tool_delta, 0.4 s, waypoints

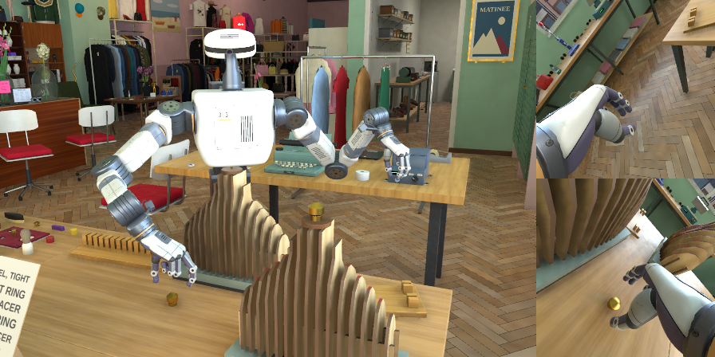R -254 567 1126, 0 100 0, 99 0 -16, 78, tips 15 0 124, 24 93 125, 7 93 125, -10 40 66, -21 39 59. L 451 431 1658, 0 100 0, -65 0 76, 23, tips 15 -28 124, 23 -66 126, 6 -66 125, -10 -40 66, -22 -39 60. Base. Camera 637, 0 26 97, 100 1 0

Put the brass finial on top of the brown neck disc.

R495497520500500500475t500513500i500488500m500487500l500500500 L500500500500500500501t500501500i499500500m500500500r500500501l500500500 B500500500
